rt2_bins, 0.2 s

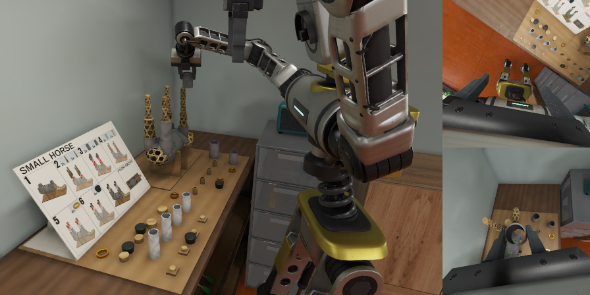R 400 -561 421, -2 -61 -79, -100 2 1, 40. L 274 55 582, 0 0 -100, 0 -100 0, 110. Base. Camera 333 674 648, -6 -92 -40, -100 5 3

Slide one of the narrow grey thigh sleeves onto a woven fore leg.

0 139 103 129 128 128 123 170 128 128 128 128 128 128 0 128 128 128
